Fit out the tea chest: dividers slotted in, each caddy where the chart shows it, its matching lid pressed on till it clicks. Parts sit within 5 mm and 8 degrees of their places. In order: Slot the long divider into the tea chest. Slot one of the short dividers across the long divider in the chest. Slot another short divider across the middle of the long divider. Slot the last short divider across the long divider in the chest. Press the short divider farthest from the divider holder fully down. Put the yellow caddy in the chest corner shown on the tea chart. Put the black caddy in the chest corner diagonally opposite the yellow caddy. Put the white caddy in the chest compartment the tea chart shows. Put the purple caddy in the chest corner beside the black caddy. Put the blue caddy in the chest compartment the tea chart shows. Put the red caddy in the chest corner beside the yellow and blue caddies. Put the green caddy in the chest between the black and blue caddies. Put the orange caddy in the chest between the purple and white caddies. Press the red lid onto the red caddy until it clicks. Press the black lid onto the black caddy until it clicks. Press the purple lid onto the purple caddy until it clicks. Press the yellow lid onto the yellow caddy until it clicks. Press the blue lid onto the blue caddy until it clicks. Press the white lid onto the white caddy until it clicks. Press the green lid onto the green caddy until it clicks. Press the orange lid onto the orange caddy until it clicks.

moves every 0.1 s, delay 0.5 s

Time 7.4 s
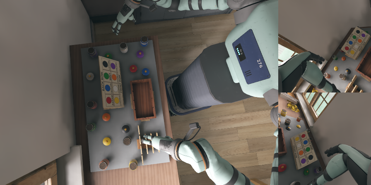C582 R482677349499600500419500441081t513490603i518589604m503590605e539688391 L516665228500600500600500493080t513510603i518411604m503410605e600628184

R501522500e500510513 L501522500e496525498
R501520500e499510511 L501520500e496523498
R501519500500500499500e498510509 L501519500e496522498
R501517501e497510508 L501517500e496521498
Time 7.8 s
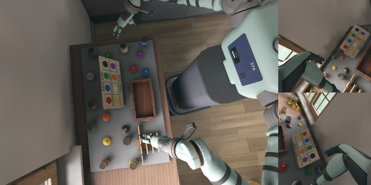C582 R481686348500600500419500441081t513490603i518589604m503590605e539689402 L515674228500600500600500493080t513510603i518411604m503410605e599637183

R501518500e498511508 L501518500e496522498
R501518500e498511507 L501518500500500499500e495522498
R501516500e498511507 L501517500e495521498
R501518500e498511507 L501518500e496522497
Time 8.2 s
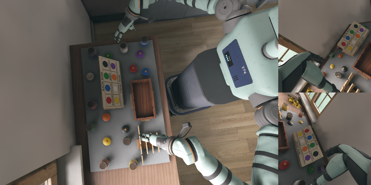C582 R481697348500600500419500441081t513490603i518589604m503590605e540694409 L515685228500600500600500493080t513510603i518411604m503410605e598648182

R501518500e498511507 L501518500e496522497
R501518500e498511507 L501519500e496522497
R501519500e498511507 L502519500e496523497
R501519500e498511506 L502519500e496523497
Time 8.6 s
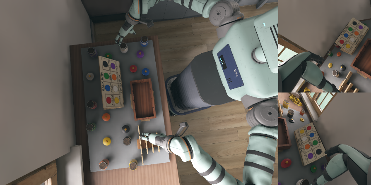C582 R481706348500600500419501441081t513490603i518589604m503590605e539698413 L515694228501600500600499493080t513510603i518411604m503410605e597657180

R501518500e498510506 L501518500e496522497
R502518501e498509506 L501518500e495522497
R502518501e498509506 L501519500e495524497
R501518500e498508505 L501518501e495524496
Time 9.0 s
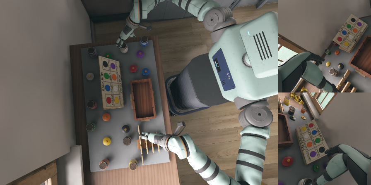C582 R481715348500600500419501441081t513490603i518589604m503590605e538703416 L515703228501600500600499493080t513510603i518411604m503410605e595667179

R501517500e499506505 L502517500e495522497
R502516500e500504505 L502516500e496522497
R502513500e500502505 L502513500500500501500e496520497
R502509500500500501500e500500504 L502509500e496519497
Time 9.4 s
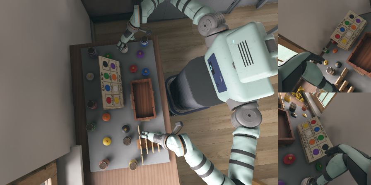C582 R481724349500600500419501441081t513490603i518589604m503590605e538707419 L515712228501600500600499493080t513510603i518411604m503410605e594677177

R502505501e501497503 L502505501e495515498
R502499501e502493502 L502500501e498506500
Re500495500 Le498501499
L502498500
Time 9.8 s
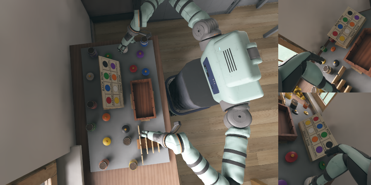C582 R481732348500600500419500441081t513490603i518589604m503590605e538709422 L515720228501600500600499493080t513510603i518411604m503410605e592686176

L501500500
hold
L499502498t500498501i500502501m500503500
L494507489500499500500t500492501i500508501m500508500
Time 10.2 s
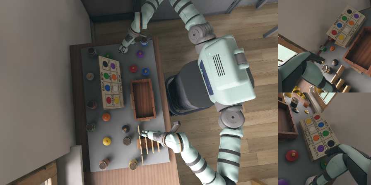C582 R481735348500600500419500441081t513490603i518589604m503590605e539706424 L515723228500600500600500493080t513510603i518411604m503410605e592692175

L488513478500497500500t500489501i500511501m500512500
L483520470500494500500t500488500i500512500m500512500
L481527467500492500500t500488500i500511500m500512500
L481532468500492500500t500488500i500511500m500512500
